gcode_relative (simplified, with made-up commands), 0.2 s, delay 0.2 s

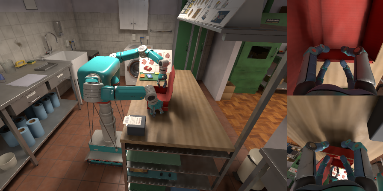R 516 -362 123, 27 44 -86, -72 68 13, 45, tips 0 -29 123, 29 0 123, 0 29 123, -29 0 123. L 552 50 94, 1 -9 -100, -69 -72 5, 42, tips 0 28 123, 28 0 123, 0 -28 123, -27 0 123. Base. Camera 479 -1111 688, -7 85 -52, 100 10 3

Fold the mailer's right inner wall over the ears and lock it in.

T1 G91 G1 X0.7 Y15.8 Z-6.4 A1.9 B0.0 C0.5 S61.6
T2 G91 G1 X0.0 Y0.0 Z0.0 A0.0 B0.0 C0.0 S46.6
